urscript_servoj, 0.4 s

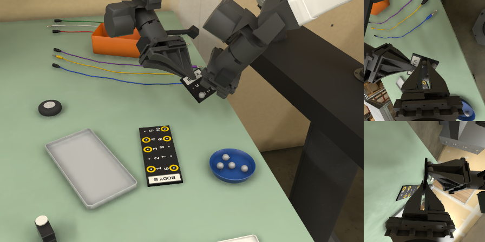R joints 12 47 68 61 32 -7, 448 -73 98, -15 84 -52, -28 47 84, 5. L joints 37 25 99 24 78 95, 409 -59 97, 29 -48 -83, -74 44 -51, 13. Camera 777 644 563, -32 -73 -60, -93 38 3
servoj([0.2089, 0.8258, 1.1890, 1.0722, 0.5516, -0.1303]) # right
rq_move(237) # right
servoj([0.6421, 0.4403, 1.7258, 0.4170, 1.3595, 1.6623]) # left
rq_move(210) # left

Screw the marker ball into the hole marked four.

servoj([0.2099, 0.8258, 1.1890, 1.0748, 0.5492, -0.1291]) # right
rq_move(255) # right
servoj([0.6442, 0.4684, 1.6507, 0.4627, 1.3593, 1.3302]) # left
rq_move(217) # left
